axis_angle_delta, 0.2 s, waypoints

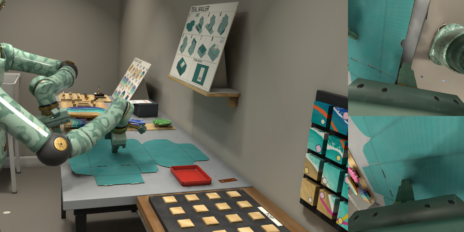R 523 19 17, 2 54 -84, 0 -84 -54, 0. L 333 56 35, 28 0 -96, -96 0 -28, 0. Base. Camera 293 -1300 468, 32 92 -23, 95 -31 7

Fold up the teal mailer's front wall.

right position: -0.1 -0.1 -0.7; rotation: -0.81 0.58 0.12 0.8
left position: 1.6 -0.1 -1.4; rotation: 0.00 -1.00 0.00 5.5
base: 0.0 0.0 0.0
